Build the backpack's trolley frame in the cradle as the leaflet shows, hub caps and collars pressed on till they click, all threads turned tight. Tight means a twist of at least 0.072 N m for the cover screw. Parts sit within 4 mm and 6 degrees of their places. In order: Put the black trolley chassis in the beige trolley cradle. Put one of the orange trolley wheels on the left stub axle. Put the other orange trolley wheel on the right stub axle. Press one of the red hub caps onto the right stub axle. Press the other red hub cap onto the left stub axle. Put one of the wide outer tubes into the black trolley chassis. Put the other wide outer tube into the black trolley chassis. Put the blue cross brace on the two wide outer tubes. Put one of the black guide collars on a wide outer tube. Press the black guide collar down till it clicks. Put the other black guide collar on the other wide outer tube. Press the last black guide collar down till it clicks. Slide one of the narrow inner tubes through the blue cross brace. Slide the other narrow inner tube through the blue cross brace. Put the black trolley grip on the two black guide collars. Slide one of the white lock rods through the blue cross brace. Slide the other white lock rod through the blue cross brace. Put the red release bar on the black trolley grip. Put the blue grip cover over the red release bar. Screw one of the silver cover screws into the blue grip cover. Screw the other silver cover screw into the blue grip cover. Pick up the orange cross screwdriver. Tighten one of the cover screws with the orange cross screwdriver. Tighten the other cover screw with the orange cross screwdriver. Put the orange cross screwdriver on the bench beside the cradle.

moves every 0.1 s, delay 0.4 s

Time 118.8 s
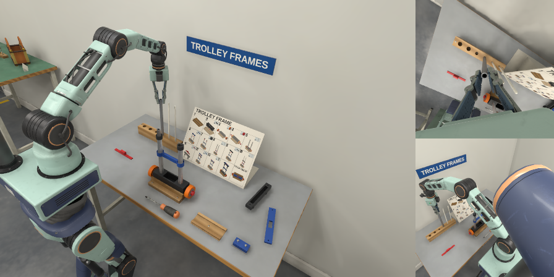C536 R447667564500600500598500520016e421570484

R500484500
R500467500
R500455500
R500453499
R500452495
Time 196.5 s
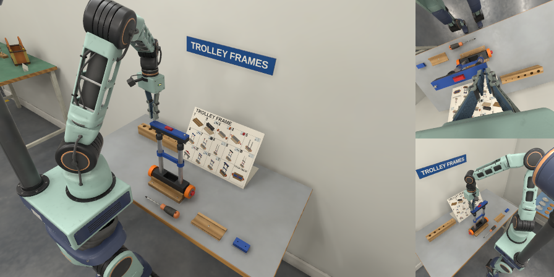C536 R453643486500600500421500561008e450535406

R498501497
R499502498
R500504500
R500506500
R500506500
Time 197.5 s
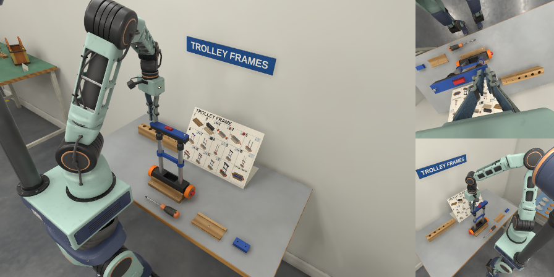C536 R452645484499600500421500561008e450535406

R501502502
R501503502
R500503500500504500500
R499502500500524500500
R499502500500545500500
R500501500500555500500
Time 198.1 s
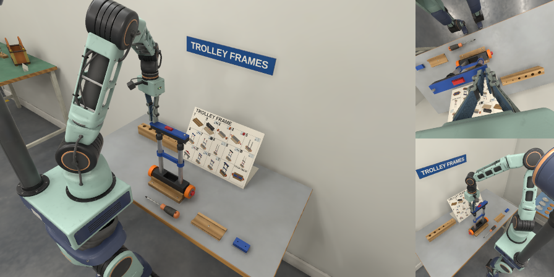C536 R453646485500600500421500561008e451535407

R500501500500557500500
R500501500500558500500
R500501500500557500500
R500501500499557500500
R500501500499557500500
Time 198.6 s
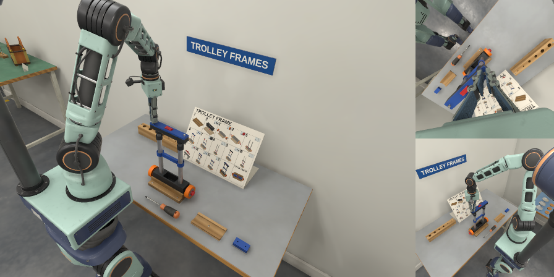C536 R453646485499600500476500597008e443533409

R500501500500558500500
R500501500500557500500
R500501500500557500500
R501501500499558500500
R500501500499557500500
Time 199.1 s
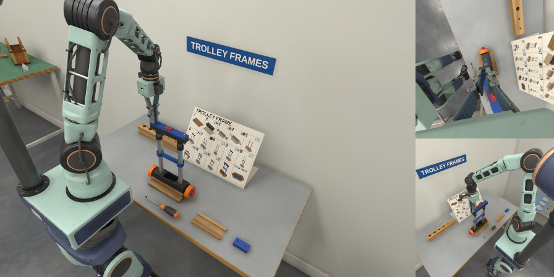C536 R453647485500600500574500567008e437532411

R500501500500557500500
R500501500500557500500
R500501499500557500500
R500501500500557500500
R500501500500558501500
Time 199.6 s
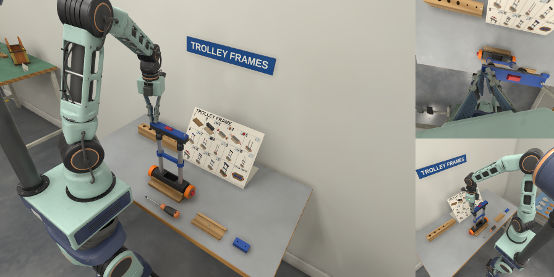C536 R453647485500600500594500466008e434531412

R500501500500558501500
R500501500500558500500
R500501500500557500500e500500499
R500501500500556500500
R500501499500557500500
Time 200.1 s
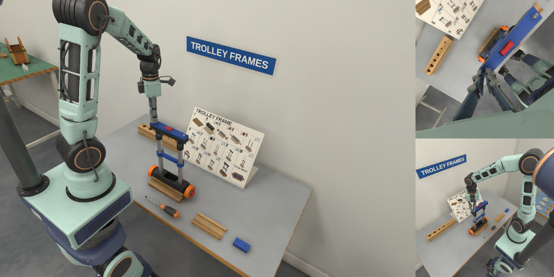C536 R453647485500600500514500401008e431531413

R499501500500558500500
R500501500500557500500
R500501500500553500500
R500501500500534500500
hold
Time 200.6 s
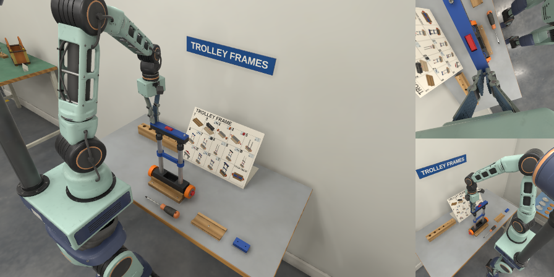C536 R453647485500600500413500450008e430531413

hold
hold
hold
R500500500500500500510
R500500500500500500508
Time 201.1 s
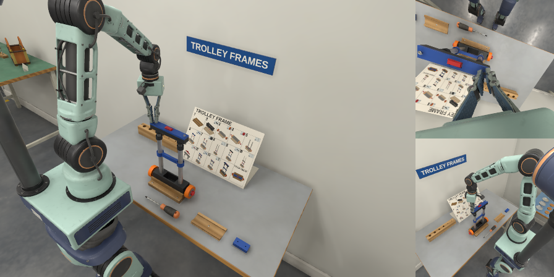C536 R453647485500600500400500499008e429531413

hold
hold
hold
hold
hold
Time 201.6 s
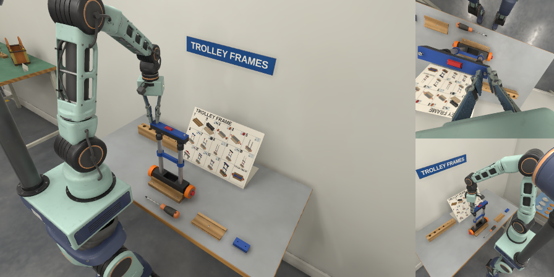C536 R453647485500600500400500500016e429531413

hold
hold
hold
hold
R502483497500499501530
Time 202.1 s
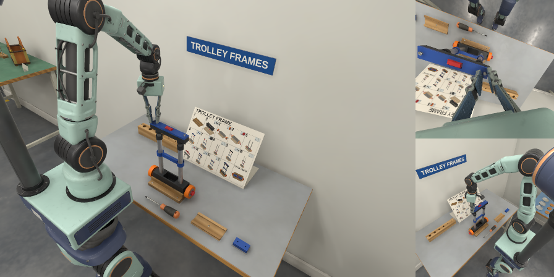C536 R453647485500600500400500499016e429531413

R506467492501498501500
R518465478503493503500
R530473463506488506500
R539485454507486507500
R542495452508485507500
